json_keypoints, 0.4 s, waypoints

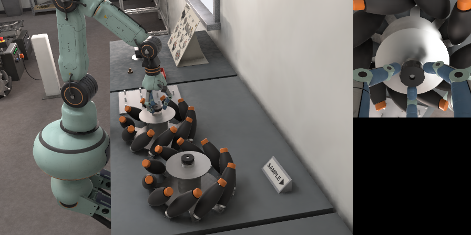R 270 -84 145, -1 -1 -100, -99 12 1, 44, tips 0 -30 146, 26 15 146, -26 15 146. Base. Camera 290 -1462 895, 4 86 -51, 99 -8 -7
{"arm": {"points": [271.2, -82.8, 265.5, 301.9, -87.6, 145.2, 238.1, -80.2, 145.8], "thumb": [0.0, -30.2, 146.0], "index": [26.3, 14.7, 146.5], "middle": [-26.1, 14.8, 146.3]}, "base": [0.0, 0.0, 0.000]}

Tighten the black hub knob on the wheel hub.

{"arm": {"points": [271.7, -83.6, 265.3, 303.4, -77.9, 144.9, 236.6, -89.8, 145.8], "thumb": [0.0, -31.9, 146.0], "index": [27.8, 15.9, 146.4], "middle": [-27.6, 16.1, 146.2]}, "base": [0.1, -0.1, 0.000]}
